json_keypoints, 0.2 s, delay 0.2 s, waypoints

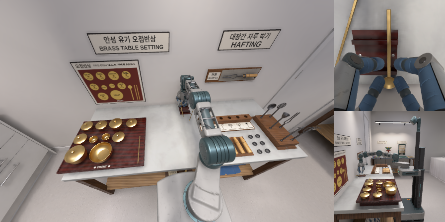R 765 -54 76, 5 0 -100, 71 70 4, 31, tips 0 -25 158, 24 0 158, 0 24 158, -25 0 158. Base. Camera 20 156 780, 69 -6 -72, -9 -100 0
{"arm": {"points": [759.0, -54.7, 196.0, 746.8, -72.1, 75.2, 782.7, -36.5, 77.1], "thumb": [0.0, -25.3, 158.0], "index": [24.2, 0.0, 157.8], "middle": [0.0, 24.3, 157.8], "ring": [-24.7, 0.0, 157.8]}, "base": [0.0, 0.0, 0.000]}

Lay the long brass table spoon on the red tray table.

{"arm": {"points": [761.4, -56.7, 152.9, 749.8, -74.7, 32.2, 785.4, -38.8, 34.0], "thumb": [0.0, -25.1, 157.9], "index": [24.3, 0.0, 157.8], "middle": [0.0, 23.5, 156.9], "ring": [-24.8, 0.0, 157.8]}}
